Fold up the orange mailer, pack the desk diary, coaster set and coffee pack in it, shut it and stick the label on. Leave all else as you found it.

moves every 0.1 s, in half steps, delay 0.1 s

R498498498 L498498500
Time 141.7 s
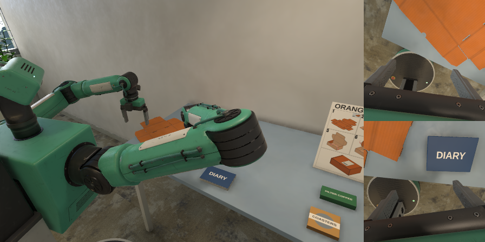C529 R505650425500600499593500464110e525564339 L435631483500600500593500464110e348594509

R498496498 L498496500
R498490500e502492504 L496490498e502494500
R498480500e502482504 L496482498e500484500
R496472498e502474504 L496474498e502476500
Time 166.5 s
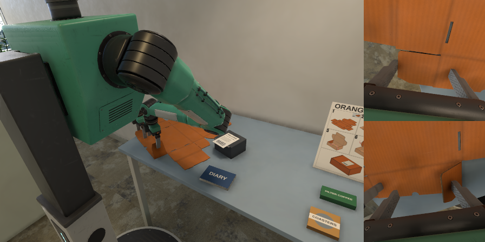C529 R450667491492599513550515415104e526601424 L427677531502600497550497414101e341600502

R488538519500500500500
R495526508
R500520502
R500518498
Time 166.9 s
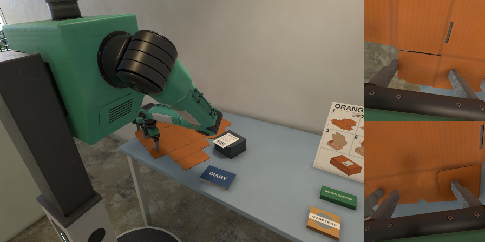C529 R447674495493599511551513415104e519603427 L427677531501600498550497414101e341600502

hold
hold
hold
hold
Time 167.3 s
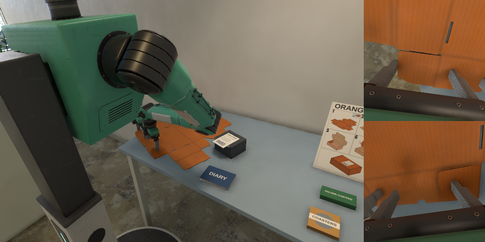C529 R447674495494599510551512415104e517603428 L427677531502600498550497414101e341600502

hold
hold
hold
hold
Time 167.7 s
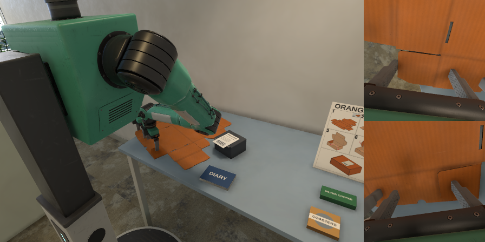C529 R447674495494599510551512415104e517603428 L427677531502600498550497414101e341600502

R509480483e529496486
R521448466e552490480
R533442447500500500500e559488471
R542464429494500496500e553492466
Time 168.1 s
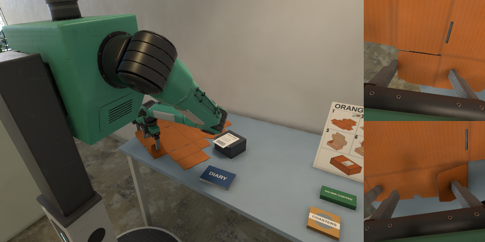C529 R450667490493599511551513415104e523602426 L427677531502600497550497414101e341600502

R545498423490500495500e546498460
R545524423488500495500e536506457 L500516496506498502505
R544540425489500493500e530508456
R540546433489500493500e523508460
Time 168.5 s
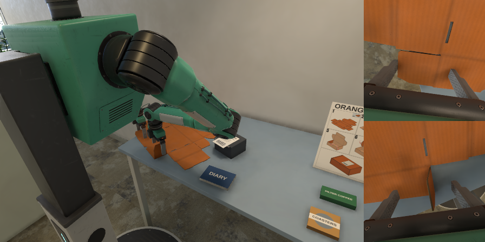C529 R458667476497600505551506414104e533602417 L427677531502600498550497414101e341600502

R526540458489500493500e505508482
R509532483489500493500e490506503
R502522494492500495500
R500512498496500498500
